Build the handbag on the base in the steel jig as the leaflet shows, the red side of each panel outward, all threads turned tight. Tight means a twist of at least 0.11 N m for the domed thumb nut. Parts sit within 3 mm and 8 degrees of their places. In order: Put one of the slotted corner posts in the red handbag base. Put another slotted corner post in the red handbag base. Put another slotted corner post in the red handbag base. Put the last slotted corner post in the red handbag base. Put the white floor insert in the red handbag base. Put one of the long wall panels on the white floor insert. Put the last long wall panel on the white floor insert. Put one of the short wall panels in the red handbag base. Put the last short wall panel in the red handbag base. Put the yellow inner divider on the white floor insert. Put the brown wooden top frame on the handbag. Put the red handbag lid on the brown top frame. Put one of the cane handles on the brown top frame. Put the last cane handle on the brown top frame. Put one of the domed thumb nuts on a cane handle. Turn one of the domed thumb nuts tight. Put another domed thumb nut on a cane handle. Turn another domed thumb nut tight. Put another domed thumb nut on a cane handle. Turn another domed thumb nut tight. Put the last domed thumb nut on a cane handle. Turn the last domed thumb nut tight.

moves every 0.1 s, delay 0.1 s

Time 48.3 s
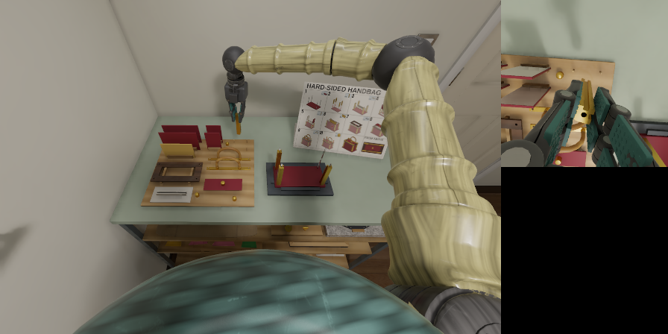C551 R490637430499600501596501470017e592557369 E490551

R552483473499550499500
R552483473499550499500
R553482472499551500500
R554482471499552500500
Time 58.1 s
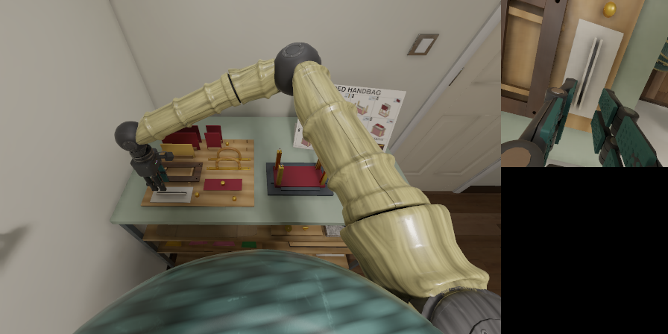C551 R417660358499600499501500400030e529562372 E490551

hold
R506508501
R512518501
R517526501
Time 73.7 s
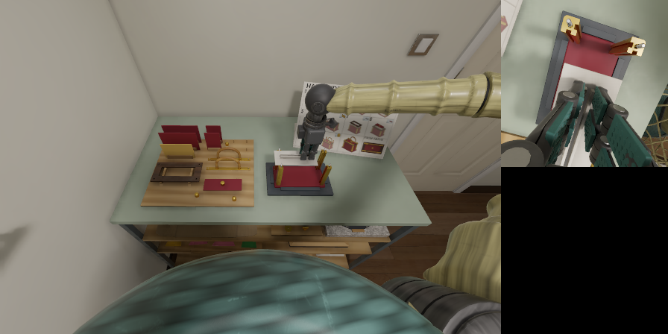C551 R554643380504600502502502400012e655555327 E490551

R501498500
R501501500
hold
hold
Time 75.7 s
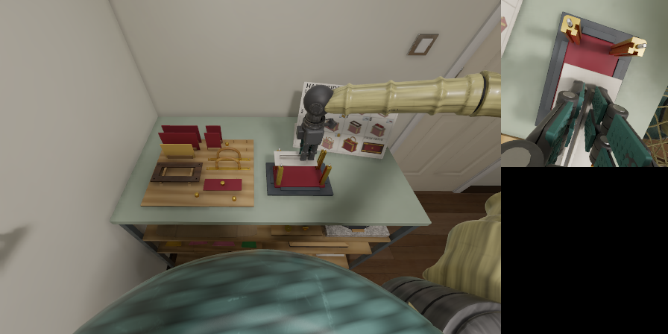C551 R554644380506600502502502400012e654554328 E490551

hold
R499499500
hold
R499498500
R499493500500500501500
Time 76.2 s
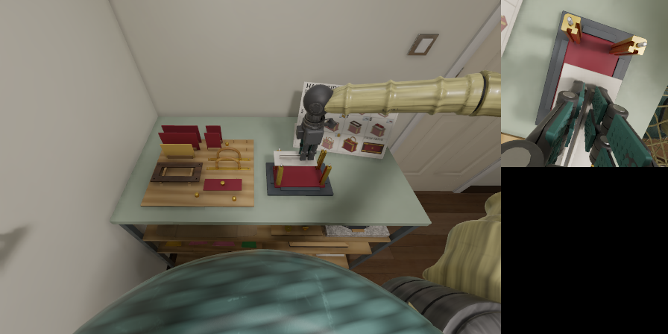C551 R554644380506600501502501400012e654554328 E490551

R500489499
R502493499
R502499500
hold
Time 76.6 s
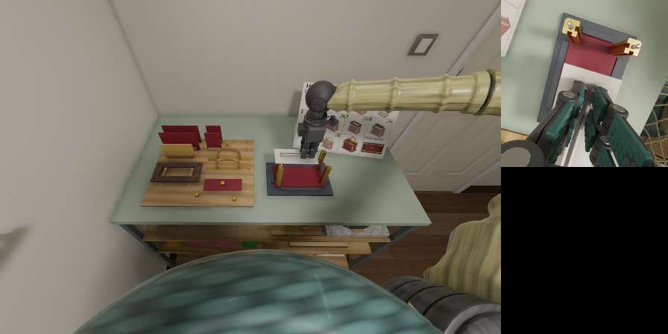C551 R555641380505600502502501400012e655554327 E490551

hold
hold
hold
R500500499500500499500
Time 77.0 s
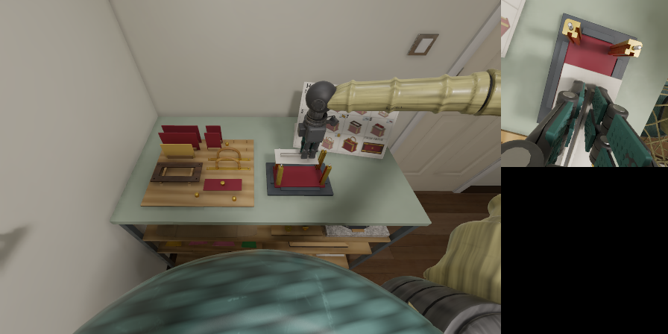C551 R555642380505600501502501400012e655554327 E490551

R500501500
R500501500500500498500
R500502500
R500502499500500499500
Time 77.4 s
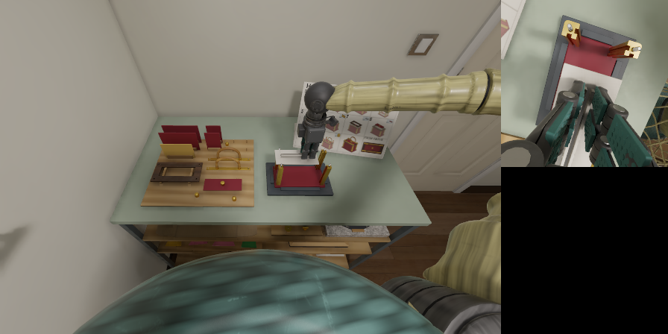C551 R555642380507600501502501400012e654553327 E490551

R500503499500500499500
R500503500
R499503500
R498502500
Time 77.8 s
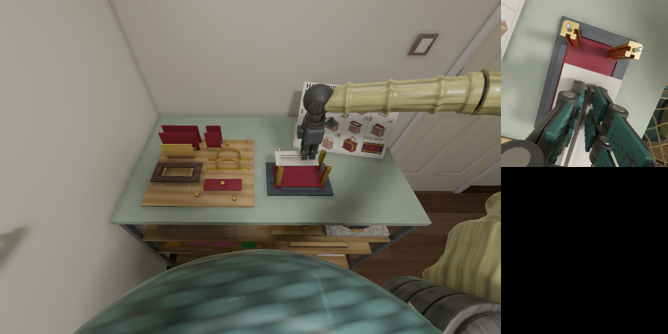C551 R555644380508600501502501400012e654553328 E490551

R498501499
R498502499
R499504500500500502500
R499500500500500500500
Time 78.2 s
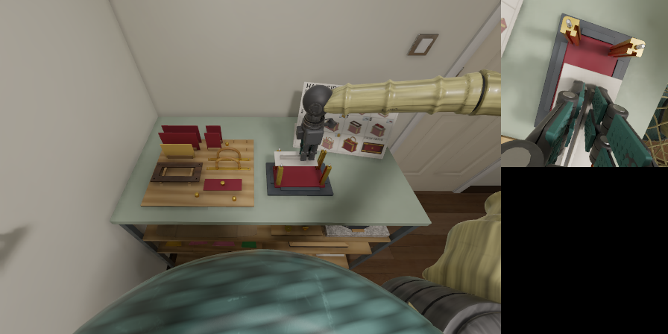C551 R554644380507600501502501400012e654554328 E490551

R500498499500500499500
hold
hold
hold
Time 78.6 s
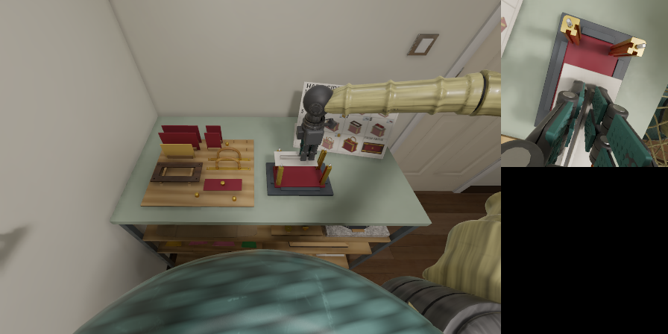C551 R554644380507600501502501400012e654554328 E490551

hold
R500499500500500501500
R502495500
R506491500
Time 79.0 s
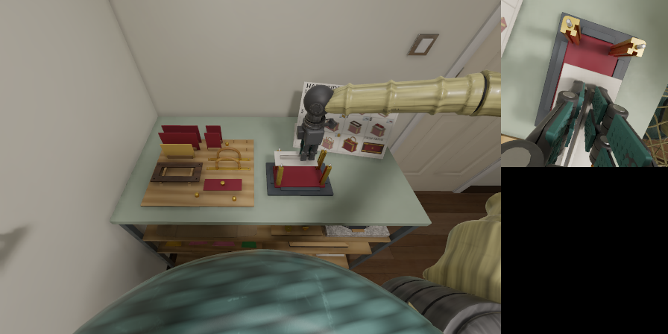C551 R555644380506600501502501400012e654554328 E490551

R511492500
R515496500
R514498500500500499500
R510498500
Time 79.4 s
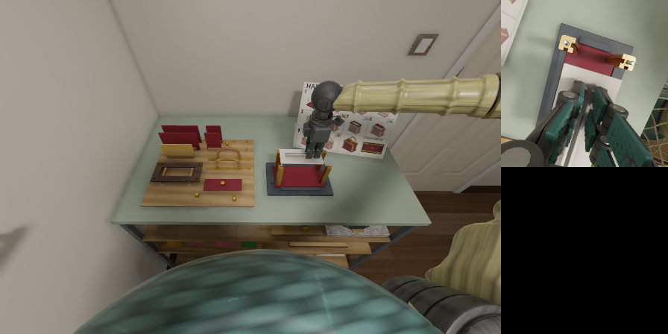C551 R560641380506600501501501400012e658554323 E490551

R505499500
R501501499
R500501499
hold
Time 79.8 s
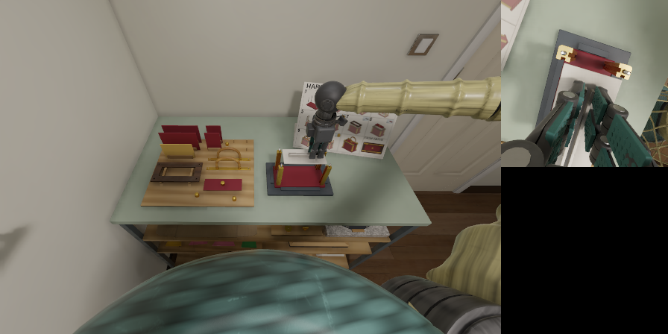C551 R562642380506600502502501400012e659555321 E490551

hold
hold
R499500500
R499501500500500499500
R500501500500500498500
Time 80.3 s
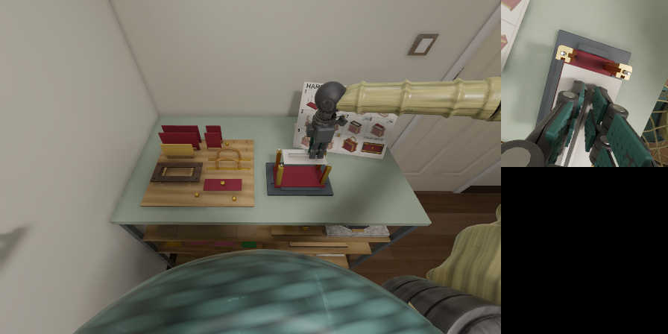C551 R562642380507600502502501400012e659555322 E490551

R500501500500500498500
R499501500
R499502499500500499500
R499503499
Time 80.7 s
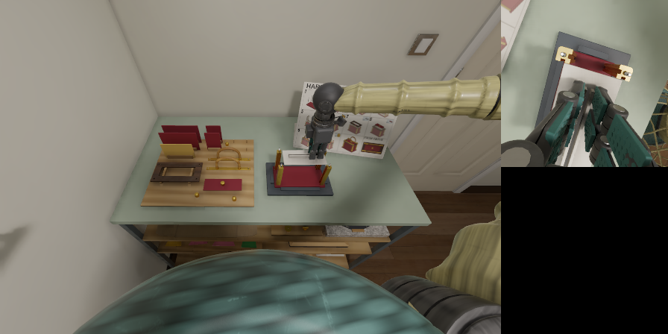C551 R562643380509600502501501400012e658554323 E490551

R499503500
R499502500
R498501500
R498502499500500501500
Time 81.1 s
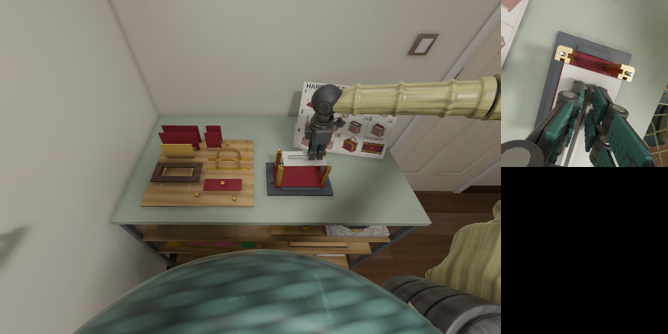C551 R562644380509600501502501400012e658555323 E490551

R499503499500500503500
R500504499
R501503500
R500502500
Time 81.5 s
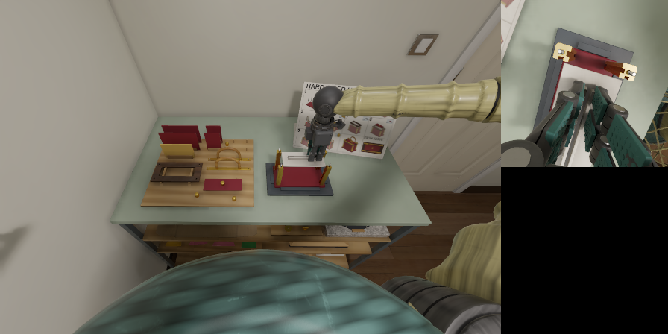C551 R562646380507600501501501400012e658556323 E490551

hold
hold
hold
R500508500
R500518500
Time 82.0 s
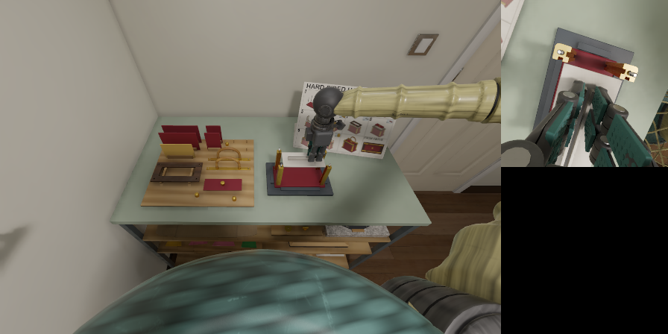C551 R562646380507600501501501400012e659556323 E490551

R500525500
R499528500
R499529499e498512506
R499529499
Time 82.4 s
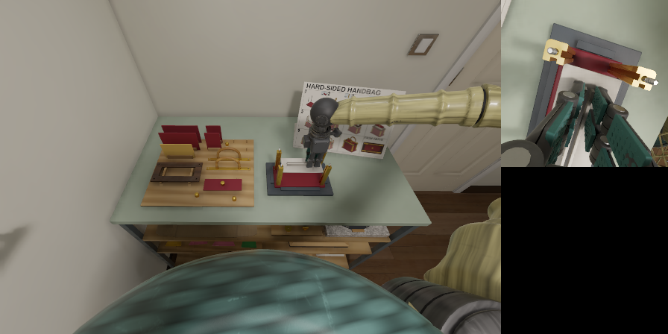C551 R562656380507600501502501400012e657558325 E490551

R500527500
R500523500
R500516499
R499510499
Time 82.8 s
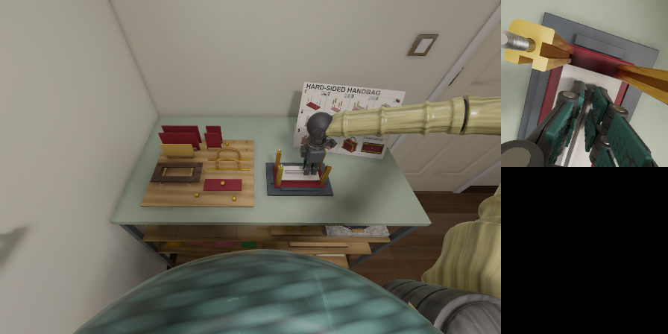C551 R562669380507600501501501400012e655563328 E490551

R499504500
hold
hold
hold
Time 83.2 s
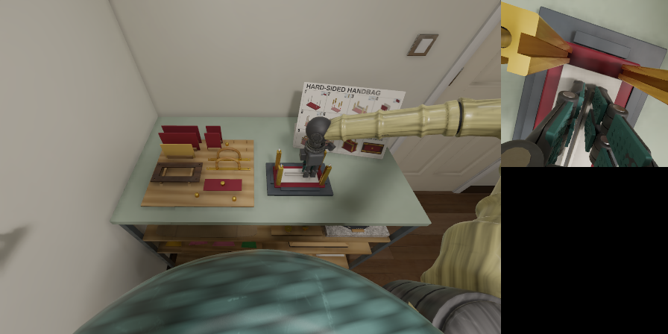C551 R562671380507600501501501400012e655564329 E490551

R500501499
R500502500
R499501500
hold
hold
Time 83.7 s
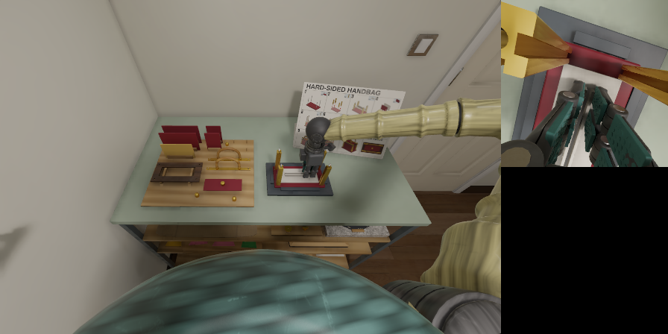C551 R562672381507600501501501400012e654564330 E490551

hold
R500500500501500500517
hold
hold
R499500499
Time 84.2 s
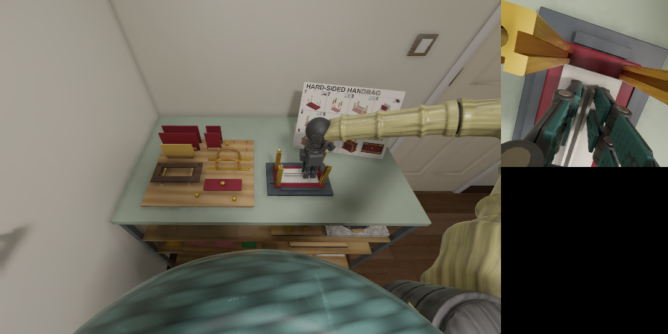C551 R562672381507600502501502400027e655564330 E490551

hold
hold
hold
R500488500
R499474500
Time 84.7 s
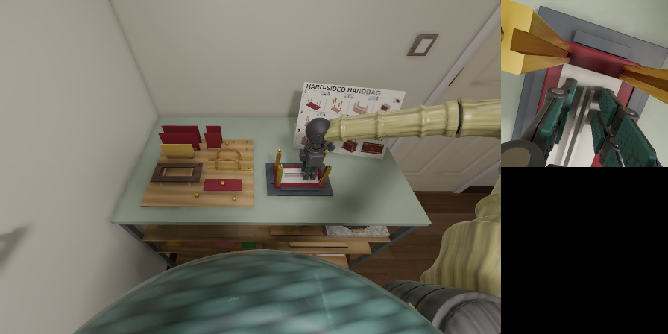C551 R562672380507600502501502400030e655564329 E490551

R495458501
R489447503e500484496
R478444507499500500500e492481505
R466448510499500501496
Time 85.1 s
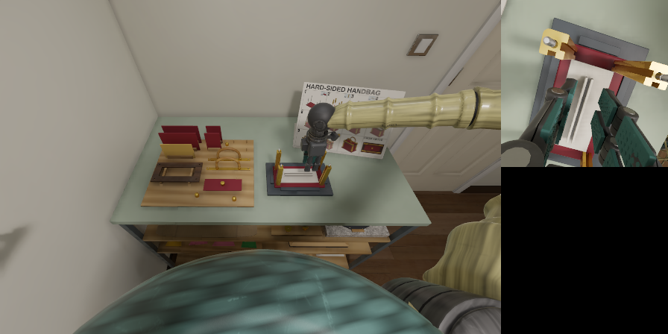C551 R560655381507600503501502400030e656558327 E490551

R454458513
R445470515
R439482517
R436491518500500501500e448489540
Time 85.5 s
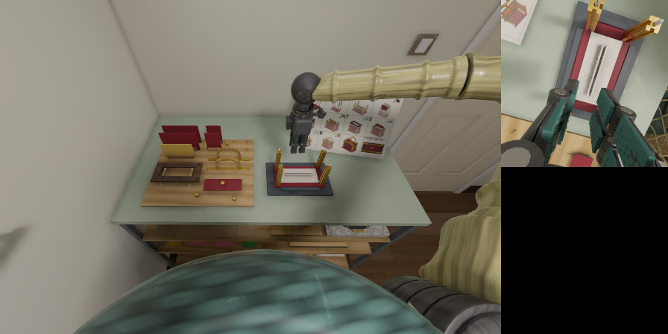C551 R542637386506600502502502400026e643547337 E490551

R436497518500500502500e448495537
R437499517e447496534
R437500517
R435500517500500502500
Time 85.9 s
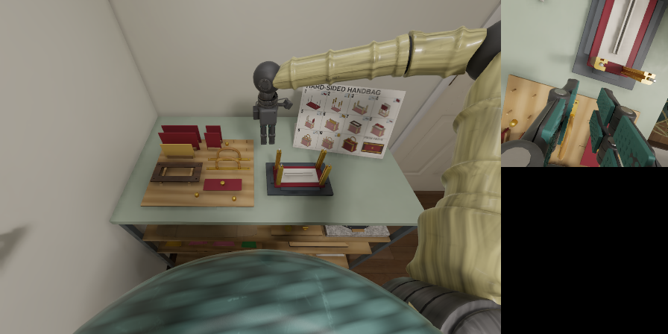C551 R514634394505600501501501400026e619543354 E490551

R436500517
R437500518
R437500518501500502500
R436500518e444508516
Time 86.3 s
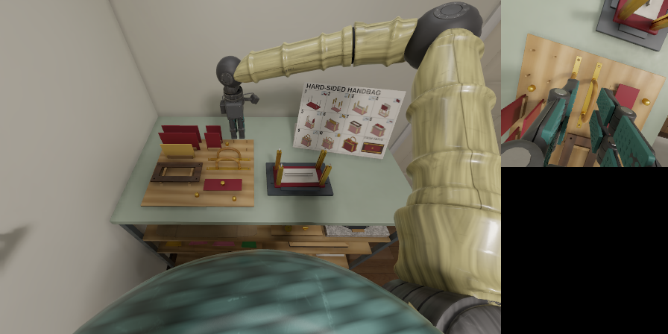C551 R486634401504600500501500400026e593543365 E490551

R436500517e442511514
R437501517500500502500
R437500518
R438500518
